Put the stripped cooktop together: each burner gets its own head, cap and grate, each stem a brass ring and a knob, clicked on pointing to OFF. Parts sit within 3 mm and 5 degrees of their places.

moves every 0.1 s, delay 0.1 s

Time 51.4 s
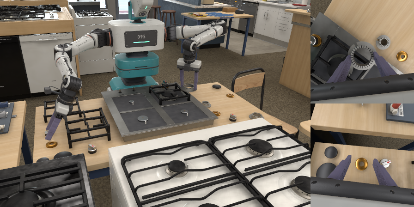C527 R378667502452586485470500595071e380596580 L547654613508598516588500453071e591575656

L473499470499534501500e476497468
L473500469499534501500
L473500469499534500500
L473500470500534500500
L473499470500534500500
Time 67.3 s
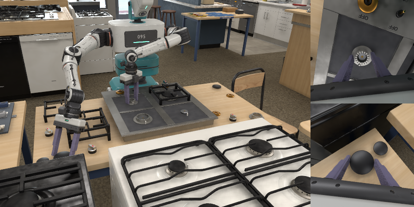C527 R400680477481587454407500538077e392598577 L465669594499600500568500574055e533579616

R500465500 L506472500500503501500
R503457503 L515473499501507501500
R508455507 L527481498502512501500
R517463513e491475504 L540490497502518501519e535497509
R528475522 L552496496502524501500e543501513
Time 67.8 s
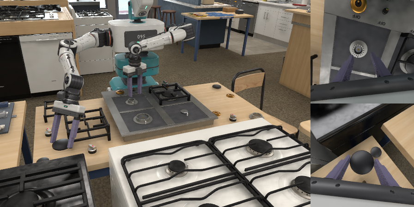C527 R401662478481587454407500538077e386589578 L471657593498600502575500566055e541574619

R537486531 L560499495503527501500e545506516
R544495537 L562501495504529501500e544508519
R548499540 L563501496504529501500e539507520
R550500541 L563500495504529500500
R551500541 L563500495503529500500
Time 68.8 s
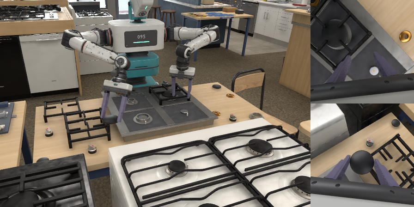C527 R450654517481586453407500538077e396577577 L538656588504599514594501467074e579579638

R549501541e539498497 L564507494503529497500
R548502539e541499499 L564508493503530497500
R542506534 L565509493502530497500
R533513527 L565510492501529497500
R522516519 L564511492501529496500
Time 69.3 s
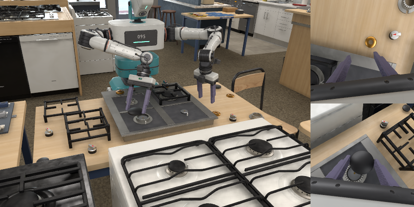C527 R476656538481586454407500538077e417577575 L574660584516598514563501422074e585582645

R512513510 L564511491501530496500e507505509
R504509504 L564510491500530496500e507503509
L563510491500529496500
L563510490499529496500
R500499500500501500500 L563509490499530496500
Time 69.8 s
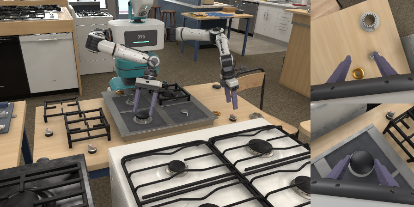C527 R482662544481587454407500538077e423580576 L609666580527596505514501401074e590586650

L559507490499528496500
L550506490498524496500
L538504492498518497500
L524503494498512498500
L512501495499507499500
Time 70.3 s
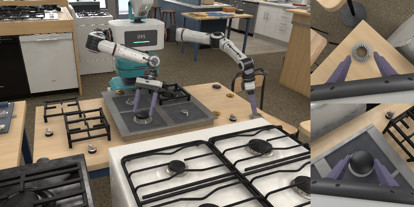C527 R482662544481587454408500539077e424580576 L639670576531595490468501405074e591592652

hold
hold
L500500499499500499500
hold
hold
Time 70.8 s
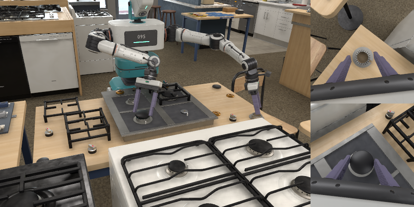C527 R482662544481587454408500539077e424580576 L642670575531594487462500407074e590593651

R500502500 L499503501
R501504501 L499508501
R501505501 L500516501
R500505501 L500520500
R500505501 L500517500
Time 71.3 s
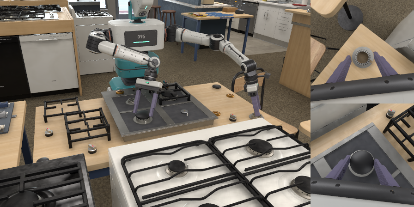C527 R482663544481587454408500539077e424581576 L642674575532594487462500407074e590595651

R500503500 L500511500e498503497
R500502500 L500505500e499499498
hold
R500502500
hold
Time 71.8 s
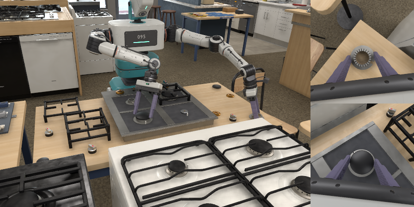C527 R482665544480587454408500539077e424582575 L641679575532594487462500407074e589597650

hold
R500500500
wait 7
R500500500500500500512 L500500500500500500460
L500500500500500500460
L500500500500500500460
L500500500500500500460
L500500500500500500460
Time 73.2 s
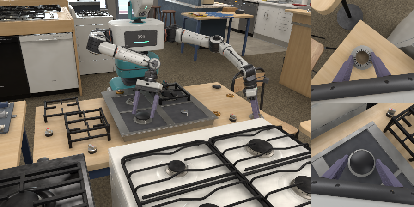C527 R482665544481587454408500539089e424582575 L642679575532594487462500407054e589597650

L500500500500500500490
R500499500 L500499500500500500490
R500495500 L500495500500500500490
R499489500 L498488500500499500500
R494480499501502499500 L491478500500496500500
R488474497503505499500 L481470499500492500500
R477479495505509498500 L466467497500487500500
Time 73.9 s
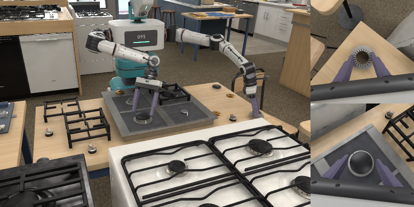C527 R481660544481587455408500540089e422580575 L640674575532594488465500406054e590594651

R466488492508513496460 L455470496500483500500
R454495489510517494460 L445478495501479500500e490481488
R447499488511520492460e450501502 L439487495501476501500
R445502487511522491500e449503505 L437494495501476501500
R445502487510522490460e450507508 L437498495500476500500
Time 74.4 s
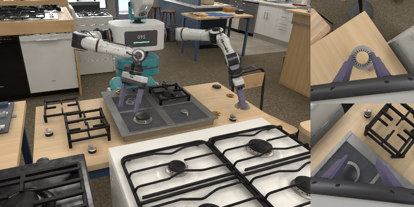C527 R461654540480594474422500563083e403578575 L615661573535594499498500400054e587584648

R446502487510522489469e452509511 L437500495500475500500
R448501486509521489500e457509513 L436501495500475501500
R455500488506518490500e466507512 L436500495500476501500
R465500491504515492500 L437500495500476500500
R476500494503510495500 L437500495500475500500
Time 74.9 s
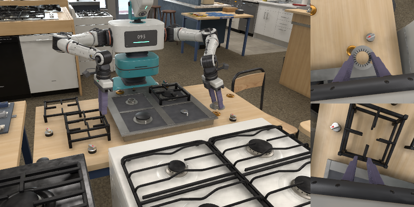C527 R433654532494600497453500588030e378582582 L580660570531594514543500410054e574583633

R486501496502506497500 L437501495500476500500
R494500497 L440500495500477500500
L447500495500479500500
L459500496500484500500e472503489
L471501498500490500500e480500493
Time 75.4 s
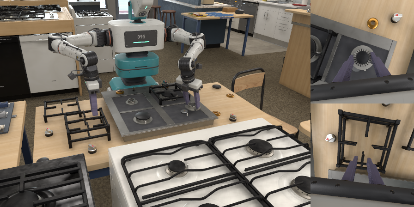C527 R425654530500600500462500593030e373584584 L547660568522594527577499436054e554588621

L485503498500495500500
L495505499500498501500
hold
hold
hold
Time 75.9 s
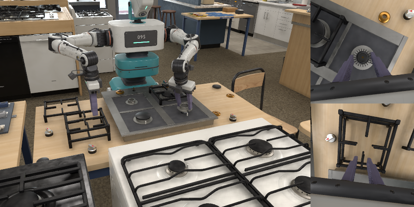C527 R425654530500600500462500593030e373584584 L539662567519594529583500445054e549589619

R500501501 L500500499
R500504502 L500502499500500499500
R499509503500501500500 L500505500
R499516502 L500507500
R500521500 L500508500
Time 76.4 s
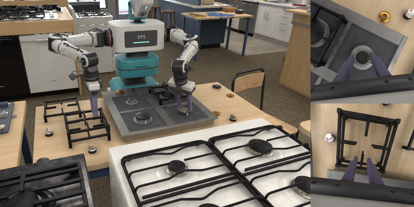C527 R425656531500600500463500593030e373584584 L539663567520594529583499445054e548590618

R500519500 L500507500
R500512500 L500507500
R500506500 L500506500
L500505500
R500500500 L500503500
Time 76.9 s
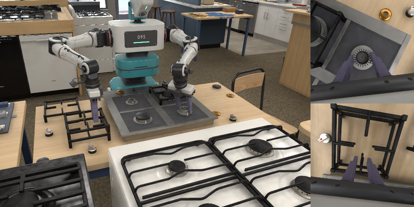C527 R425664531500600500463500593030e373588584 L539667567520594529583500445054e548592618

L500502500
L500501500
L500501500
hold
hold
R500500500500500500470 L500501500500500500513
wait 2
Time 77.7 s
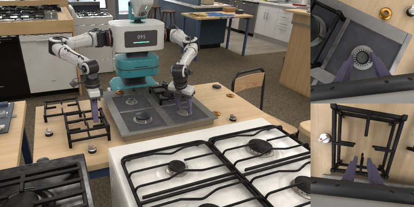C527 R425664531500600500463500593030e373588584 L539668567520594529583500445054e548592618

hold
hold
hold
R500497500 L500497500
R500492500 L500492500
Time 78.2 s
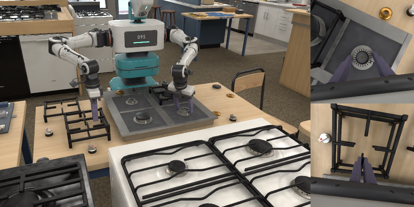C527 R425664531500600500463500593007e373588584 L539668567520594529583500445067e548593618

R503487501e501492500 L500487501
R510484502 L502483502
R521487505 L508486503498503501500
R531490508 L516494505496508503500
R539493511 L527499508494513506504
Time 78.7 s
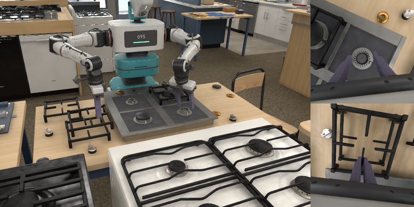C527 R432660533501600501463500593007e375585583 L541662568520594526581499442067e551589619

R545496513e527496489 L537500512492518508500e557489534
R547498513e532496488 L544501516490523511500
R547497513e534496489 L548502518490525513500
R547497513499500501500e534498491 L549506519491526514500
R547497513e537498492 L549512520493526515500
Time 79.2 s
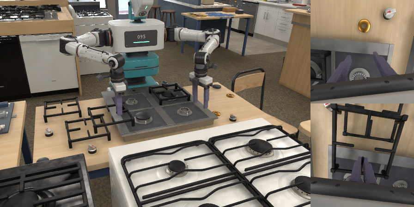C527 R457659540500600500463500593007e390584577 L563662575507600504552500415071e581585639

R546497513e538497494 L545518520495524514500
R547497513499500501500e540498496 L538522517496521512500
R546497513e541500498 L528521513497516509500
R544497512e541500500 L518515508498510506500
R537497510e535499502 L510507505500505503500
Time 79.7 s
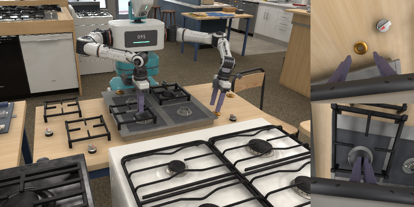C527 R482659546500600500464500593007e411584574 L583673584484599497517500401071e595593659

R527497508e526498503 L504502502
R516499505e515499503
R507501502e509501501 L499499500
R501502501e504501500
Re502500500
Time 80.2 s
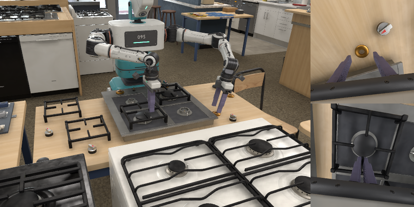C527 R493660549500600500464500593007e423585575 L585673584483598498514500401071e595594660

hold
hold
R500496500499501502500
hold
hold
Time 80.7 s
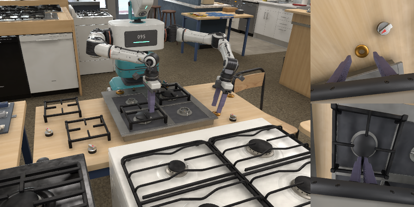C527 R493661549500600500464500593007e423586575 L585674584483598498514500401071e595594660

R499499500 L500503500499500502500
R499501500 L499507500499500506500
R500502500 L498512500498500510500
R500501500 L497515500498500511500
R500500501 L498513500498500508500
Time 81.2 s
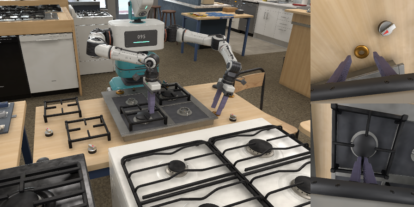C527 R493662549500600500464500593007e423586575 L584678584472596496514500401071e595597660

R499500501 L498509500499500505500
R499501500
R499501500
R500500500
hold
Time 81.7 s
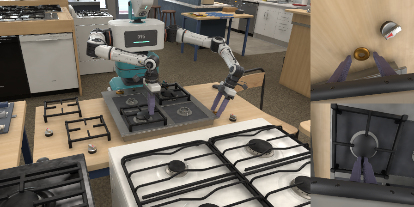C527 R493664549499600500464500593007e423587575 L584681584466594495514500401071e594601660

hold
R500497500
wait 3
R500500500500500500511 L500501500500500500460
L500501500500500500460
L500501500500500500460
L500501500500500500460
L500501500500500500490
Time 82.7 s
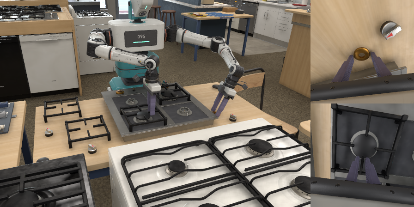C527 R493664549500600500464500593018e424587575 L584681584466594495514500401050e594601659

L500501500500500500490
R499499500 L500498500500500500490
R500493500 L499493500
R500487500 L497483501500501500500
R497482499 L491471504500504500500
R491483495500499501500 L480461508500507500500
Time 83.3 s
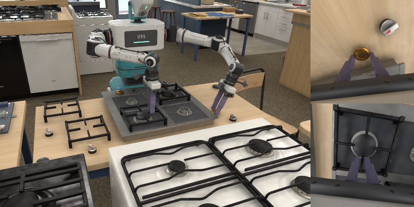C527 R493661549500600500464500593018e423586575 L583677584466594495513500401049e595599660

R482490488499496503500 L468457513500510500500
R470497480498494505540 L458460518500514501500e505482509
R458500471497492506540 L450470522501517501500
R450500465496490507540e476495499 L444481524501518501500
R447500463496489508539e477494500 L443491524501519501500
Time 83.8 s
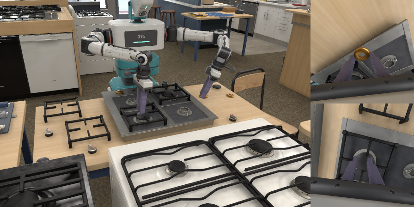C527 R477656539492600496455500589042e417584574 L561656594467594503488499401049e597591665

R446500462495489508500e477496500 L443497524501519501500
R446502462495489508500e476499501 L443500524501519501500
R446503461494488508500e476499502 L443500524500519501500
R446505461494488507500 L443500524500519501500
R446507461494489507500 L443500524500519501500
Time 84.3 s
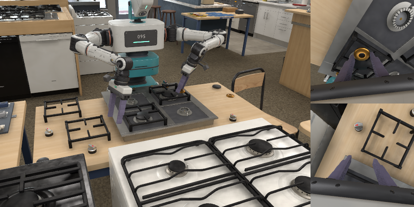C527 R448657518480597483436500577070e404582575 L530655607470594515454500411049e595590659

R446511461493489507500 L443500524501518501500
R447512461493489507500e478506504 L444500524501518501500e475497466
R447513461493489506500e480507504 L445500524500519501500
R447513461492489506500e481508504 L445499523500519500500
R447513461492489506500e481510506 L444499523500518500500
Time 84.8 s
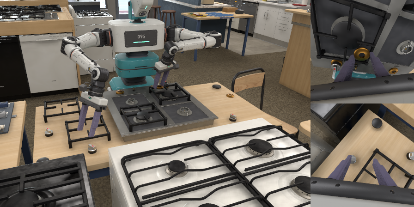C527 R418663497474591467422500562070e392586576 L500655620478594525425500433049e583589641

R448512461492488505500e483511505 L445500523500518501500
R448511461491488504500 L447500522500518501500
R451509462491489504500 L451501520500516501500
R457508467493491503500 L459505517500513501500
R467506473494493502500 L471511513500510501500
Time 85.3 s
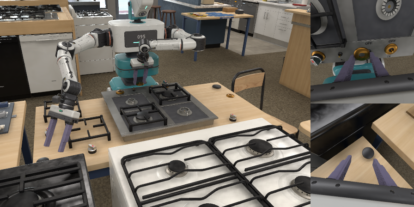C527 R389670476475582449410499544070e384593579 L471656632487594531408500461049e557589622

R479504482495495502500 L483518507500506501500
R489502490497497501500 L492520503
L497515501
L499510500500500500500
R501500499
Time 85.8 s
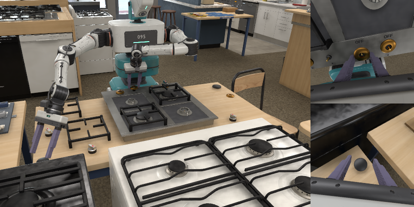C527 R381671469477579443407500538070e384598579 L464664635489594533405500468049e546595618

hold
hold
hold
R501503500 L501503501
R501508500 L501506502
R501515500 L500506502e500500500
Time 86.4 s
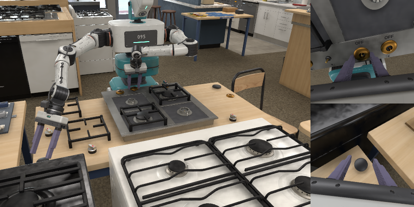C527 R381672469476579443408500538070e385598579 L464666636489594532405500469049e546595618

R500519500 L500505501
R499516500 L500504500499500500500
R500511500 L500504500
L500503500
L500502500
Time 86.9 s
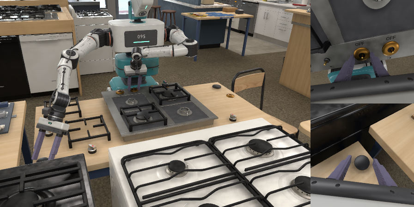C527 R381680469477579443407500538070e388603578 L464668636489594532405500469049e546596618

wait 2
R500500500
hold
R500500500500500500460 L500500500500500500512
R500500500500500500460
R500500500500500500460
hold
R500500500500500500460
R500500500500500500490
